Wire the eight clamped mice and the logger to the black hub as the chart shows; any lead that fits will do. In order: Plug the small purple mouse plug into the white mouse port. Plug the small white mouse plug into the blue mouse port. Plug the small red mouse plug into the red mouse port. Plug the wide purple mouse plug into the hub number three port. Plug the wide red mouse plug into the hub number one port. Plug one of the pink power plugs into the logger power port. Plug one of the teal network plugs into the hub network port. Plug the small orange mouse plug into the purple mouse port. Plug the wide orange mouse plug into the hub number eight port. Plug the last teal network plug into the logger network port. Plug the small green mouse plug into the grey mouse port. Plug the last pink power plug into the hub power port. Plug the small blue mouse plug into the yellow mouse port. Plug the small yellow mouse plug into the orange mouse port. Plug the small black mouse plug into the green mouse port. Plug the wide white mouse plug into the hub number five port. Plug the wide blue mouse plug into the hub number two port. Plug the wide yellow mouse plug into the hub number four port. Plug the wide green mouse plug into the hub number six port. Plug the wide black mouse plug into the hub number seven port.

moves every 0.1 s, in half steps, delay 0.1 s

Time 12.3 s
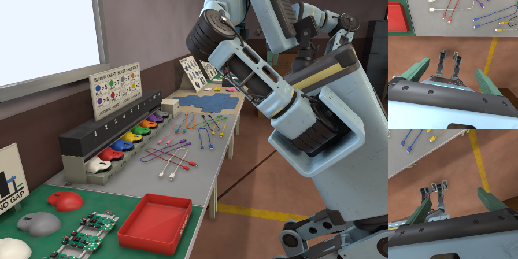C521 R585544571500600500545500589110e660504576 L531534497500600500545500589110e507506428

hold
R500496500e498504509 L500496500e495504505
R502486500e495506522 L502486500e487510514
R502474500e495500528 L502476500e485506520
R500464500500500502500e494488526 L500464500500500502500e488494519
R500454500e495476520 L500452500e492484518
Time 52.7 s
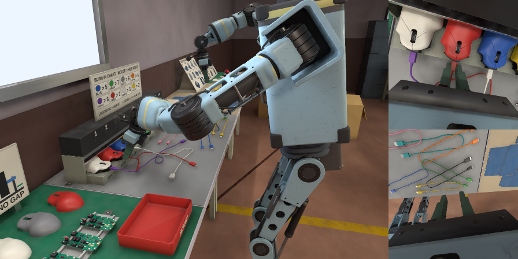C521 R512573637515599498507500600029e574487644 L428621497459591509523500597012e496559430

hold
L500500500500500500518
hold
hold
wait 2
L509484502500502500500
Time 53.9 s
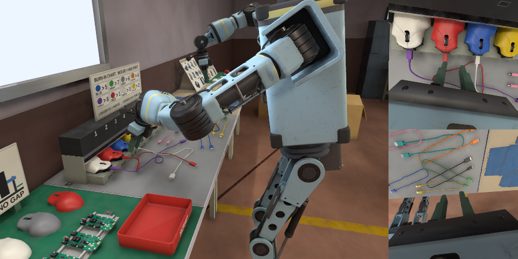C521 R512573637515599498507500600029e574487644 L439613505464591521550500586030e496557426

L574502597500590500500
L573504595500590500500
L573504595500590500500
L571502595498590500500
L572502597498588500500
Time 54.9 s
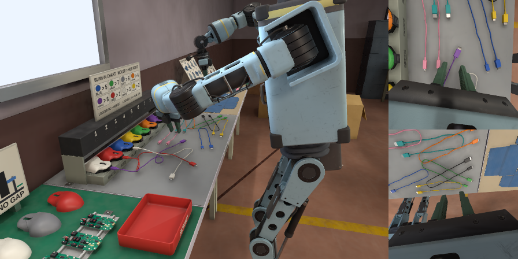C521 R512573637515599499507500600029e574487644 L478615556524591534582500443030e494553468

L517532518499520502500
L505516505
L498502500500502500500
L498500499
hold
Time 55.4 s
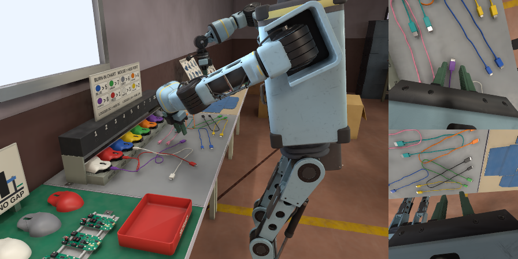C521 R512573637515599499507500600029e574487644 L481620560528591530573500432030e497554474

hold
L500512498500496500500
L500530498500492500500
L499542496500492498500
L500544498500494498500
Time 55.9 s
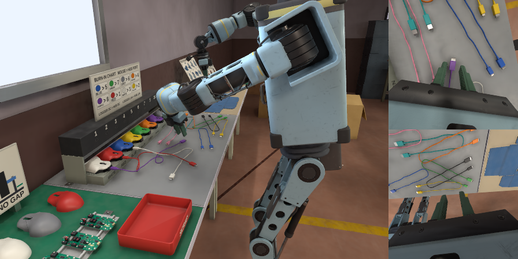C521 R512573637515599498507500600029e574487644 L481624559528591531575499434030e499556475

L500536498500496500500
L500528500
L498516499
L500506500
hold
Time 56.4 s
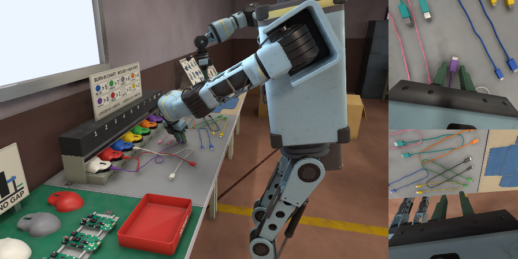C521 R512573637515599499507500600029e574487644 L481631559527591531577499436030e501558476

hold
L500504500500500500470
hold
hold
hold
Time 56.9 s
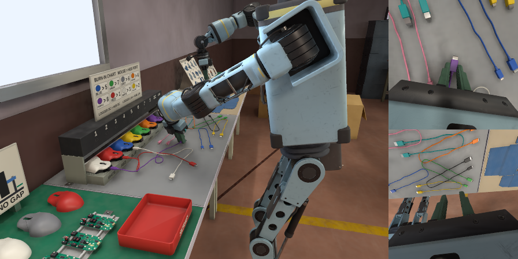C521 R512573637515599499507500600029e574487644 L481631559527591532577499436016e501559476

hold
L500484500500498500500e489488490
L500454498e478480477
L482428484500478500500e464476445
L459424459500448498500
L437430439502424500500
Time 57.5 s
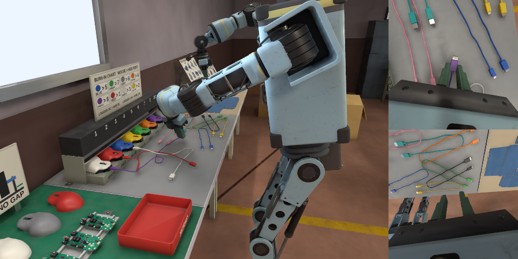C521 R512573637515599498507501600029e574487644 L478621557523591534584499446016e494554465

L429442431502412500500
L427452432501408498500
L427454432501408498500
L427456432500408500500
L425456430500408500500
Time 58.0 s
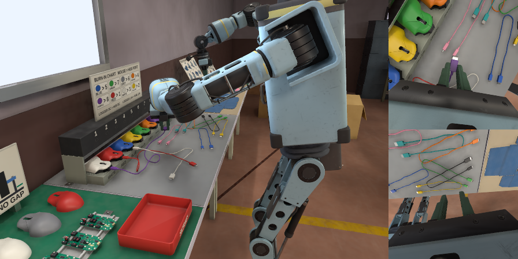C521 R512573637515599498507500600029e574487644 L461607540494591542599500516016e490552445

L425456430500408500500e494482468
L425456430500408500500e493480481
L421458433500408500500e491482498
L416462437500410500500e491482515
L421482456500432500500
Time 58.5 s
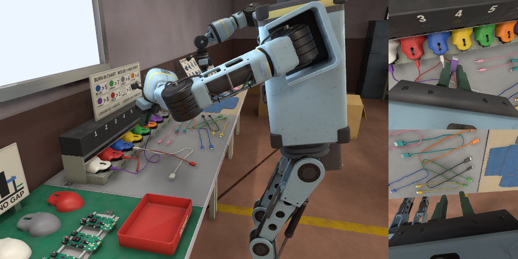C521 R512573637515599498507500600029e574487644 L438594520462591520546500589016e488547438

L431504487500466500500
L455518503500490500500
L481510505
L496502501500500502500
hold
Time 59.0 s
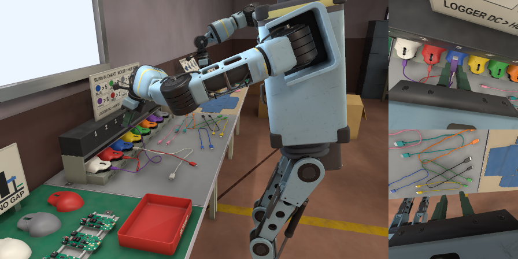C521 R512573637515599498507500600029e574487644 L425594517459591510524500597016e487546444

hold
L497506503
L489514505500502498500
L485514506
L483506506
